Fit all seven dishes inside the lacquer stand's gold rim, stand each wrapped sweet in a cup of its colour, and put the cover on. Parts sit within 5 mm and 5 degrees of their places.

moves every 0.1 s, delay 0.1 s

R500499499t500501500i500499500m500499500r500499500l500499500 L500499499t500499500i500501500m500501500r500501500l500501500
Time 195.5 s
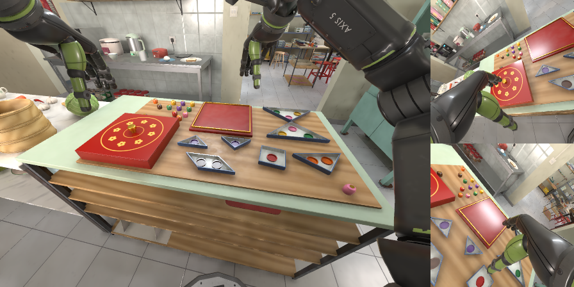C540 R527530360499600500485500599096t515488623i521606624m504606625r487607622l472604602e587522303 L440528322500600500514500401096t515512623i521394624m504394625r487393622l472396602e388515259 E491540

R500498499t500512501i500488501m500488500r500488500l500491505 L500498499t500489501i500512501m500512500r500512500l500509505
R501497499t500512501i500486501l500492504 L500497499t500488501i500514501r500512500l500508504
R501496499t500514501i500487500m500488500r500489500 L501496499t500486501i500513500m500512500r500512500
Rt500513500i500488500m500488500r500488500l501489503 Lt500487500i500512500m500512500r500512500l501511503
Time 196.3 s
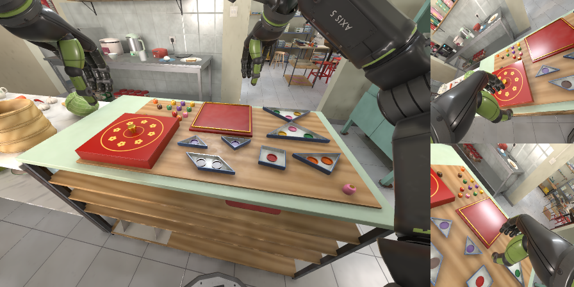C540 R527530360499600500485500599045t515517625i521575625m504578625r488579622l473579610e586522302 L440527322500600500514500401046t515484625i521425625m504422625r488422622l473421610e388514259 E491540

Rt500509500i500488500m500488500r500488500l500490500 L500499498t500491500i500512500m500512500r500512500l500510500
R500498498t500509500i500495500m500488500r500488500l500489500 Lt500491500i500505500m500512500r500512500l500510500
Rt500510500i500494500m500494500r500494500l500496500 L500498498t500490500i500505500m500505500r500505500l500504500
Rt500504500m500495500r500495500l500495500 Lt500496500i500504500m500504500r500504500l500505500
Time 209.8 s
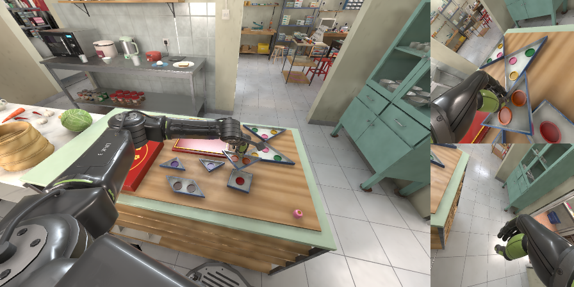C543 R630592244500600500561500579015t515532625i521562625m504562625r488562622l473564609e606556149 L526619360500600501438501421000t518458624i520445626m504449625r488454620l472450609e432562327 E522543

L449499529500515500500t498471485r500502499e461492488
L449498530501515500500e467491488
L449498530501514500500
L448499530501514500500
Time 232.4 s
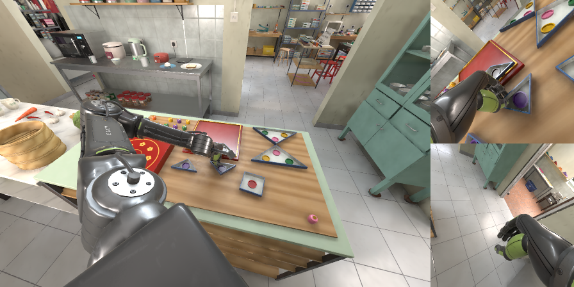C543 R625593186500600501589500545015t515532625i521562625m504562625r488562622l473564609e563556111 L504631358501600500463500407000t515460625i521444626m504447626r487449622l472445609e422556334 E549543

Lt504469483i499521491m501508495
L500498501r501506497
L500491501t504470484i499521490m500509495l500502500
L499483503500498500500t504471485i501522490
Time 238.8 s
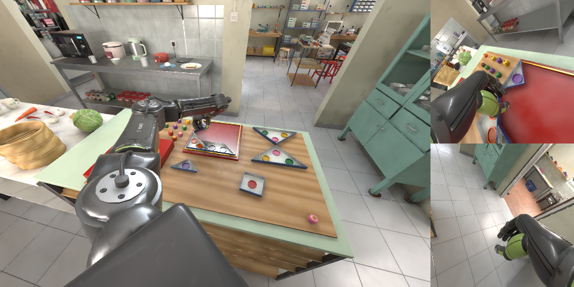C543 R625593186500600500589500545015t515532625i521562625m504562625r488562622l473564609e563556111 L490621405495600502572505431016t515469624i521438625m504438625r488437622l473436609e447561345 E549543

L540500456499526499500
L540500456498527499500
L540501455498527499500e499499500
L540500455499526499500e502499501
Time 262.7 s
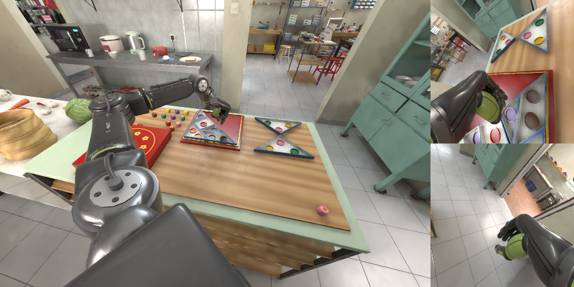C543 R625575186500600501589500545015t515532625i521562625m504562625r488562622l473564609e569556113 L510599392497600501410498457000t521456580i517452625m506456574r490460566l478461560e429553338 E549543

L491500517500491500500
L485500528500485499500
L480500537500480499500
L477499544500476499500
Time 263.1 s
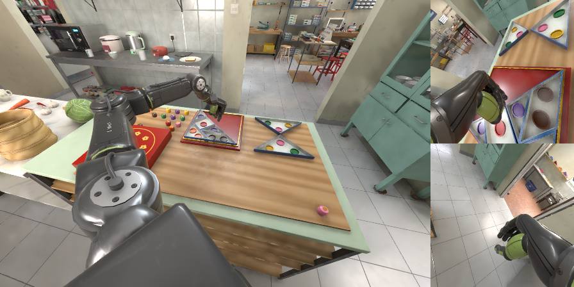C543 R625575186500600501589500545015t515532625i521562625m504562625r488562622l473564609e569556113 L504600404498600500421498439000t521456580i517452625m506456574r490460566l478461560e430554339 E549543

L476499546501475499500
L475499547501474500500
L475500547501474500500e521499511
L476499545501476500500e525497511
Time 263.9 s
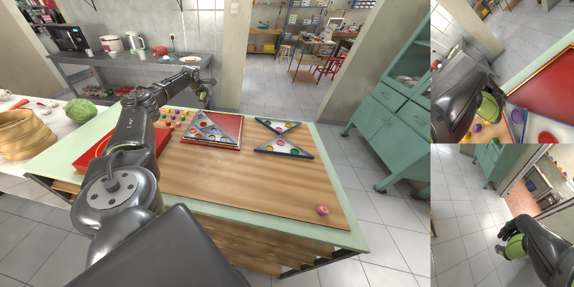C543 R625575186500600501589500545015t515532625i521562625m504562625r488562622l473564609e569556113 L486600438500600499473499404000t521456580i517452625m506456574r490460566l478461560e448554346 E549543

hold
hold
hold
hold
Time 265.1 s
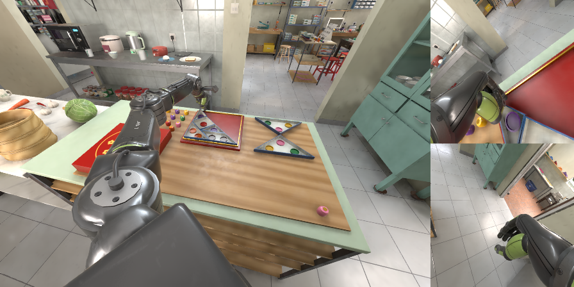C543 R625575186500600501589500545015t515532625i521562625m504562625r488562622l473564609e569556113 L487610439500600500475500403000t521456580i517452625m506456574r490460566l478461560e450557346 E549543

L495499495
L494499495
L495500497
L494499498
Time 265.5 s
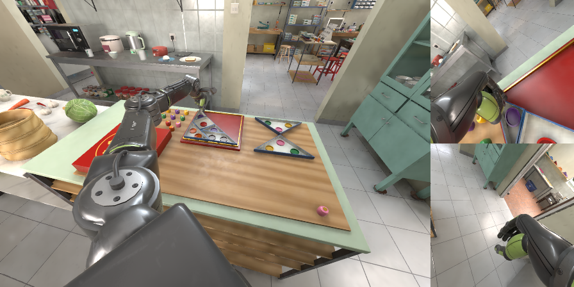C543 R625575186500600501589500545015t515532625i521562625m504562625r488562622l473564609e569556113 L485610437500600500475500403000t521456580i517452625m506456574r490460566l478461560e446557345 E549543

L497496499
L499491499
L500482499
L501476499
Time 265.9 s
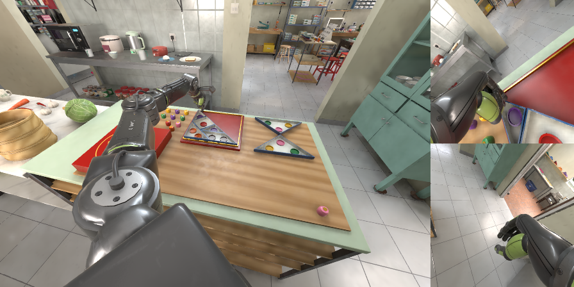C543 R625575186500600501589500545015t515532625i521562625m504562625r488562622l473564609e569556113 L484607437500600500475500403000t521456580i517452625m506456574r490460566l478461560e445556345 E549543

L502477500
L502482500
L501490500
L500496500
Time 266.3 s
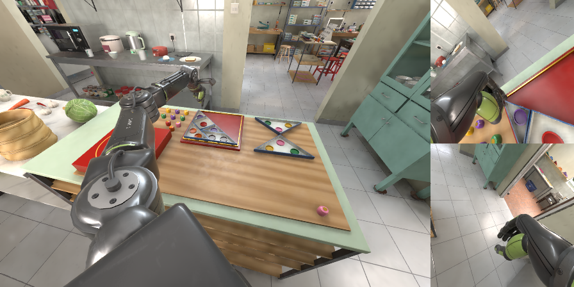C543 R625575186500600501589500545015t515532625i521562625m504562625r488562622l473564609e569556113 L484599437500600500475500403000t521456580i517452625m506456574r490460566l478461560e445554345 E549543

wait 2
Lt500500502i500497501m500500501
Lt499502518i499483504m500499510r500501505l500500501
Lt497519538i500468504m498487533r499498526l501503514
Lt495542540i502452499m498457547r498472550l499489539
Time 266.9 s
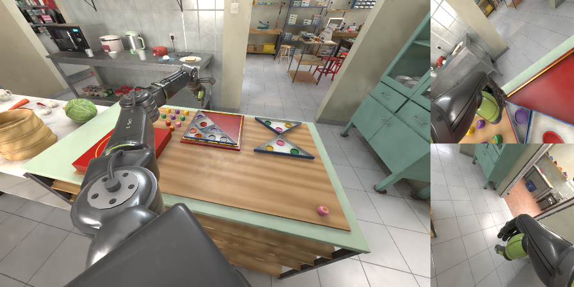C543 R625575186500600501589500545015t515532625i521562625m504562625r488562622l473564609e569556113 L484599437500600500475500403000t520456592i516441627m506456582r490461570l478462561e445554345 E549543

Lt496551523i504463497m498443537r498445548l495456545
Lt498534506m500452515r498438525l494434525
Lt499517498i503487497l497452504
Lt499507498m500492499r500484498l499476493
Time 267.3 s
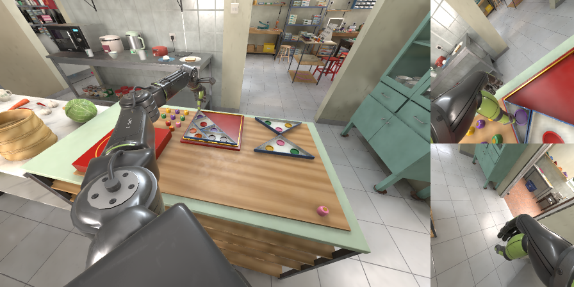C543 R625575186500600501589500545015t515532625i521562625m504562625r488562622l473564609e569556113 L484599437500600500475500403092t516507625i520402627m504398626r487403623l472410608e445554345 E549543

Lr500494499l500492496
R500497499 L501497499e499495500
R500490499e499490500 L500490499e498489500
R500482500e500482500 L500481500i500498499e499482500
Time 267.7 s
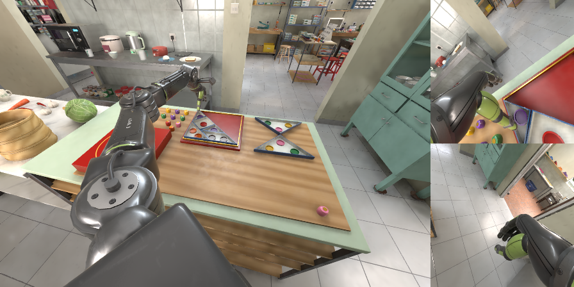C543 R625575186500600501589500545015t515532625i521562625m504562625r488562622l473564609e569556113 L484599437499600500475500403096t515512623i521396625m504394625r487393622l472396602e445553345 E549543

R501478500e501479500 L500477500e500479500
R501479499e501480501 L501478500e500479499
R500484499e499481500 L501483499e500482500
R500492500e498488499 L501491499e500490500
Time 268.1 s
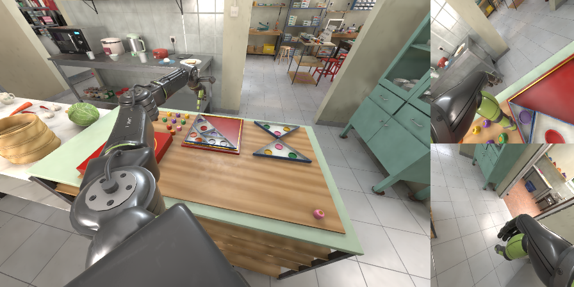C543 R625574186500600501589500545015t515532625i521562625m504562625r488562622l473564609e569555113 L484598437500600500475500403096t515512623i521398626m504394625r487393622l472396602e445552345 E549543

hold
L499499500
hold
hold
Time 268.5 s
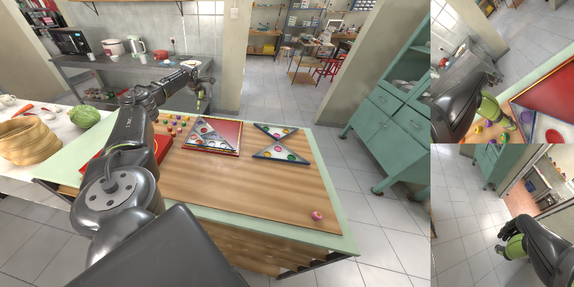C543 R625575186500600500589500545015t515532625i521562625m504562625r488562622l473564609e569555113 L484599437499600500475500403096t515512623i521398626m504394625r487393622l472396602e445553345 E549543

hold
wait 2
B500499498
B503496489
B508491473
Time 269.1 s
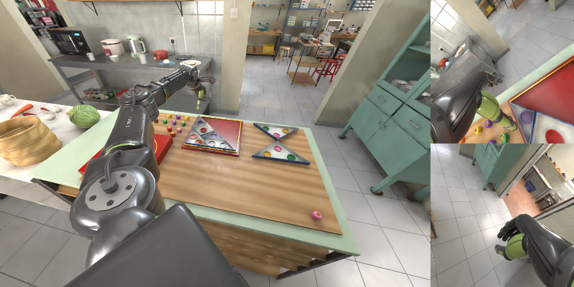C543 R625574186500600500589500545015t515532625i521562625m504562625r488562622l473564609e570555113 L484599437500600500475500403096t515512623i521398626m504394625r487393622l472396602e446553345 E549543

B513485455
B517481443
B519478437
B518478437
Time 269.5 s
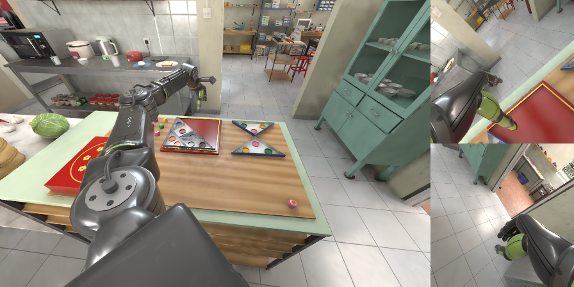C543 R625575186500600500589500545015t515532625i521562625m504562625r488562622l473564609e569555112 L484598437500600500475500403096t515512623i521398626m504394625r487393622l472396602e445553345 E549543

L499499499 B516480443
B512485456
B508491473
B504496487
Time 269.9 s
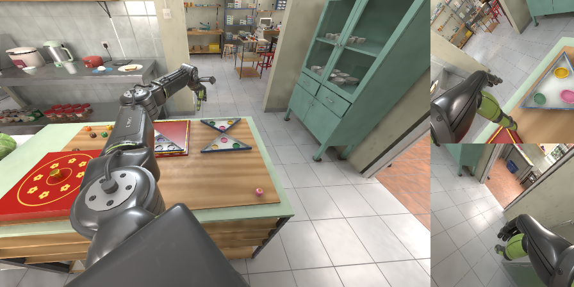C543 R625575186500600501589500545015t515532625i521562625m504562625r488562622l473564609e567555113 L484598437499600500475500403096t515512623i521398626m504394625r487393622l472396602e444553345 E548543

B505497486
B511494472
B518490454
B522486442
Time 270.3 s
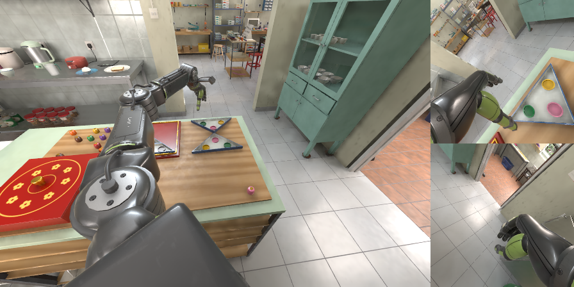C543 R626574186501600501589499545015t515532625i521562625m504562625r488562622l473564609e571555113 L485598437500600500475500403096t515512623i521398626m504394625r487393622l472396602e447553345 E549543

B524484436
B524484438
B521486445
B516490459
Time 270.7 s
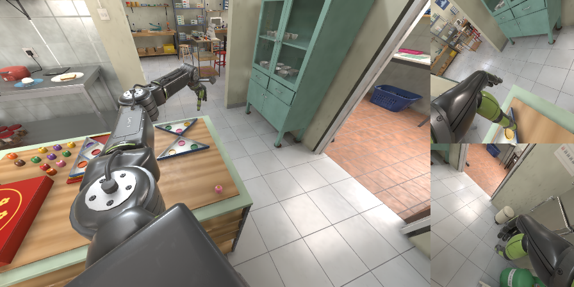C543 R625575186500600501589500545015t515532625i521562625m504562625r488562622l473564609e568555112 L484598437499600500475500403096t515512623i521398626m504394625r487393622l472396602e444553345 E548543

B509495476
hold
hold
hold
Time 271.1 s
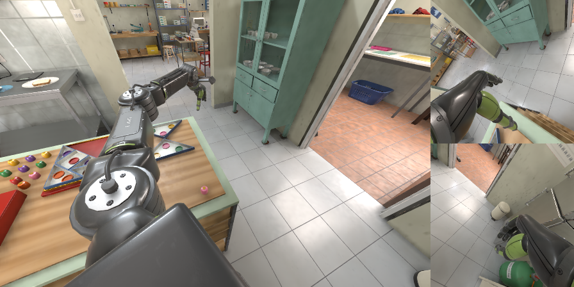C543 R625575186500600501589500545015t515532625i521562625m504562625r488562622l473564609e568555112 L484598437499600500475500403096t515512623i521398626m504394625r487393622l472396602e444553345 E549543

hold
hold
hold
hold
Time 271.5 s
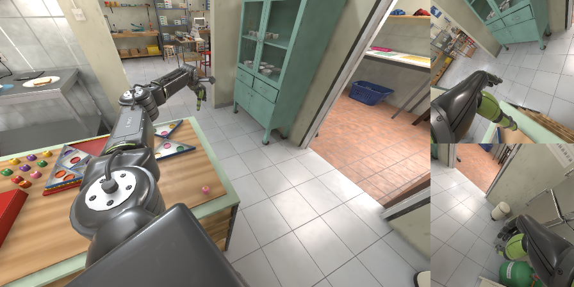C543 R625575186500600501589500545015t515532625i521562625m504562625r488562622l473564609e569555113 L484598437499600500475500403096t515512623i521398626m504394625r487393622l472396602e445553345 E549543

hold
hold
hold
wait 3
E505499
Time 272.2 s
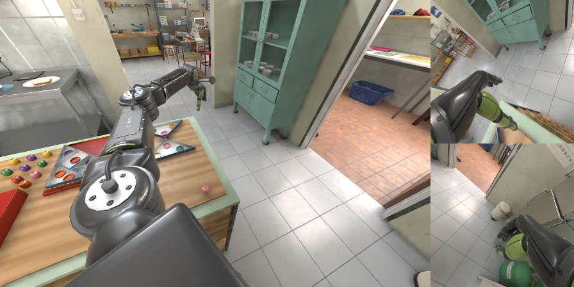C543 R625575186500600501589500545015t515532625i521562625m504562625r488562622l473564609e569555113 L484598437500600500475500403096t515512623i521398626m504394625r487393622l472396602e445553345 E549543

E524496
E554490
E584485
E601482
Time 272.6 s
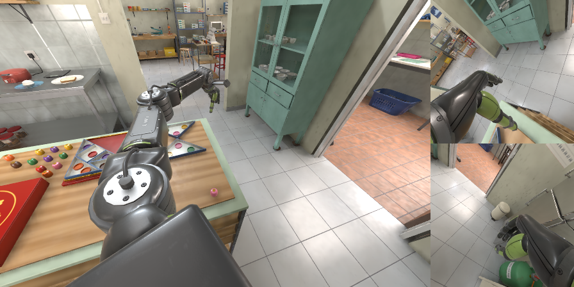C541 R616575164500600501596500528015t515532625i521562625m504562625r488562622l473564609e548556102 L523599436500600500458500409096t515512623i521398626m504394625r487393622l472396602e468554353 E559541

E597483
E572488
hold
hold
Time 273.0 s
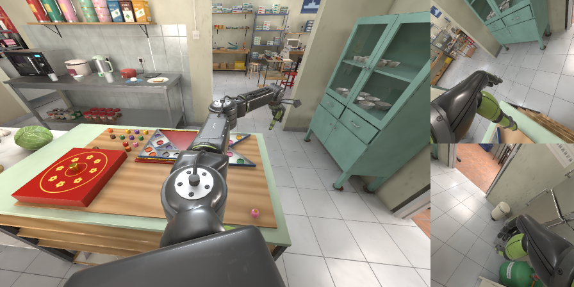C538 R588577128500600500600500494015t515532625i521562625m504562625r488562622l473564609e503558093 L593601416500600500430500429096t515512623i521398626m504394625r487393622l472396602e513555356 E579538

hold
hold
hold
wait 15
L494500496500506500500t500496501i500499500m500502500r500503500l500501501
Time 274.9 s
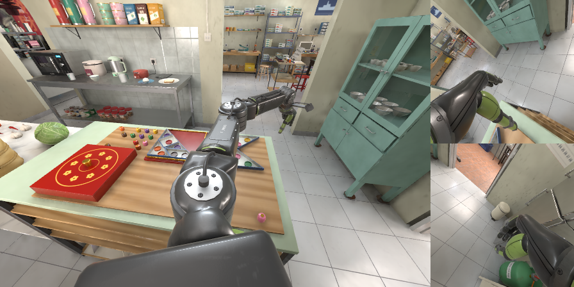C537 R587577126500600500600500492015t515532625i521562625m504562625r488562622l473564609e501558093 L597601414500600500428500430096t515512623i521398626m504394625r487393622l472396602e516555355 E580537

L487502491500514500500t500484501i500509500m500512500r500512500l500508504
L476505486500524500500r500512500
L468507481500533500500t500488500i500509499m500512500r500512500l500510505
L463508478499538500500t500488500i500509499m500512500r500512500l500512502
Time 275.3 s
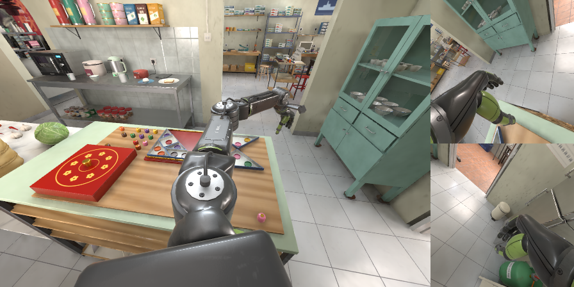C537 R587577126500600500600500492015t515532625i521562625m504562625r488562622l473564609e500558093 L590603409500600501412500452076t515497624i521407626m504405625r487405622l473406607e502556358 E580537

L462509476499540500500t500486500i500511500m500512500r500512500l500512501
L462509475499541501500t500487500i500512500m500512500r500512500l500513500
L462508475499542501500t500489500i500512500m500512500r500512500l500512500
L462509475499542501500t500491500i500512500m500512500r500512500l500513500
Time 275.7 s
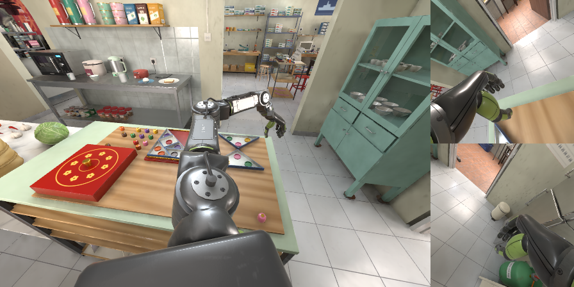C537 R587577126500600500600500492015t515532625i521562625m504562625r488562622l473564609e501558092 L574607399500600501400500510046t515482624i521421625m504420626r487420622l473422609e491555358 E580537

L461509476499542500500t500491500i500512500m500512500r500512500l500512500
L462509475499542500500t500491500i500511500m500512500r500511500l500505500
L462509475499542501500t501494498i500504499m500503499r500506500l500502500
L462509474499542502500t500497500i500504500m500504500r500504500l500501500
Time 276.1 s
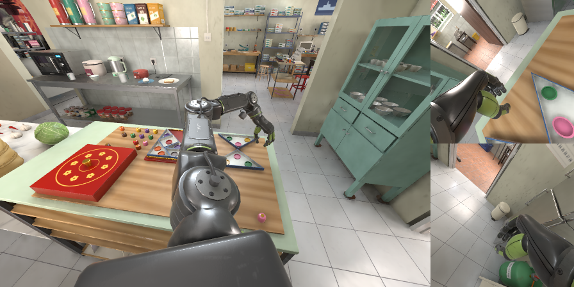C537 R587577126500600500600500492015t515532625i521562625m504562625r488562622l473564609e501558092 L557611389501600501425500566020t515471624i521436625m504436626r487435622l473434609e486554357 E580537

L462509475499542502500t501494498i500504499m500503499
L461510475499542501500t502484495i499510497m500506498
L462509475499541501500t500499500i500501500m500501500
L463509476499540502500t500495499i500503500m500502500
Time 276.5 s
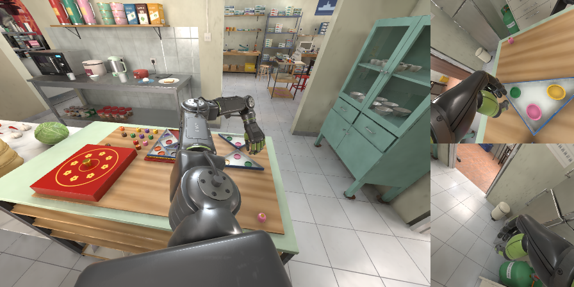C537 R587577126500600500600500492015t515532625i521562625m504562625r488562622l473564609e501558093 L540615379501600501477499597003t516460621i520443623m504440624r487437622l472435609e482553356 E580537

L466508478499537502500t499506502i500497501m500499501e486498498
L474506483499529501500t499506502i500497501m500499501
L483503488500519501500
L491502494500510501500
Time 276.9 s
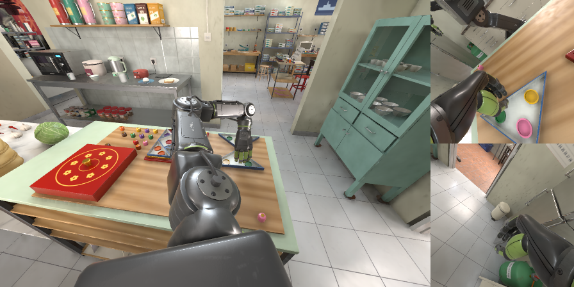C537 R587577126500600500600500492015t515532625i521562625m504562625r488562622l473564609e501558093 L527618371501600500525499597012t515466624i521440625m504439625r487438622l472435609e477551355 E580537

hold
hold
hold
hold
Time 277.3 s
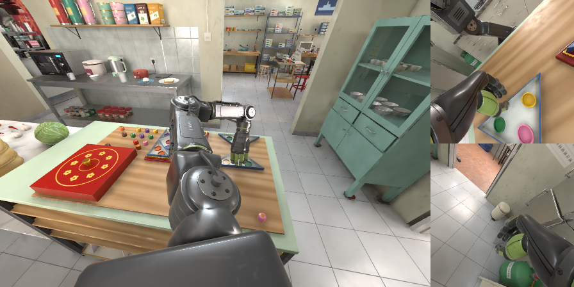C537 R587577126500600500600500492015t515532625i521562625m504562625r488562622l473564609e501558093 L526618370501600500530500595014t515468624i521439625m504439626r487438622l472435609e477551355 E580537

L501499499
L502500499
L505502499500500501500
L509506499499501502500
L509512500
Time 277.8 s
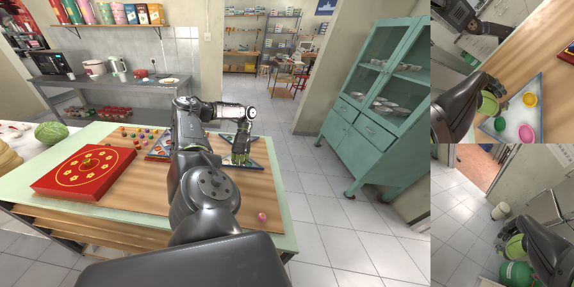C537 R587577126500600500600500492015t515532625i521562625m504562625r488562622l473564609e501558093 L527620370499600500530501595014t515468624i521439625m504439626r487438622l472435609e479552356 E580537

L507516500t500495500i500505500m500506500r500506500l500505500
L504515500
L501511500t500495500i500505500m500506500r500506500l500505500
L500505500t500496500i500501500m500506500r500506500l500505500
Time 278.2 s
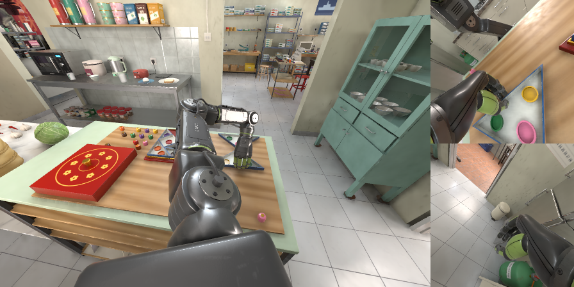C537 R587577126500600500600500492015t515532625i521562625m504562625r488562622l473564609e501558093 L529626370499600499531501595005t515463624i521442626m504444626r487443622l472440609e482554357 E580537

Lt500496500r500506500l500505500
L501500500t500496500m500501499l500505500
hold
Lt501489496i500507498m501506498r500503500l500505500
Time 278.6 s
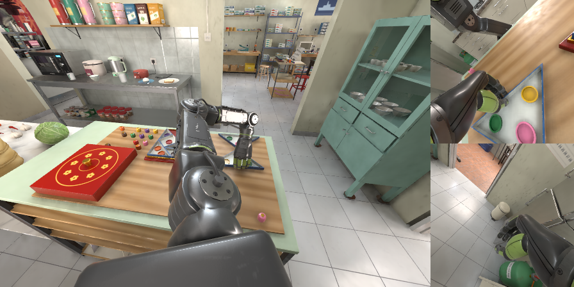C537 R587577126500600500600500492015t515532625i521562625m504562625r488562622l473564609e501558093 L529626370499600499530501595001t515460625i521443626m504446626r487449622l472446609e482554357 E580537

Lt503478490i499514495m501510496
Lt504469483i499518492m501513494r501506497
Lt504470484m501511494r502507497
L501497500m501512494
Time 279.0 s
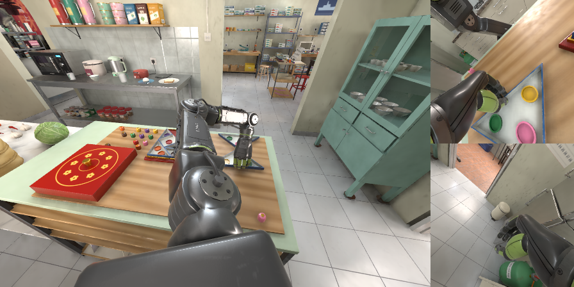C537 R587577126500600500600500492015t515532625i521562625m504562625r488562622l473564609e501558093 L529626370499600499531501595000t516458624i521445625m504448626r487451622l472450609e482554357 E580537

L500491500t503470484r501505497
L500482499r500504498
L501473499
L501467499
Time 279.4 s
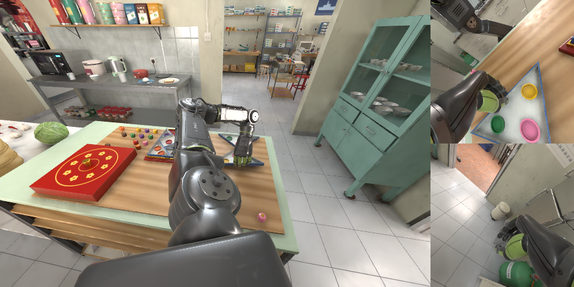C537 R587577126500600500600500492015t515532625i521562625m504562625r488562622l473564609e501558092 L529620370499600499531501595000t517459624i522445625m504449625r487453621l472450609e481553356 E580537

L502463499
L502463499
L502465499
L501472499t501469483i498518492m501509495
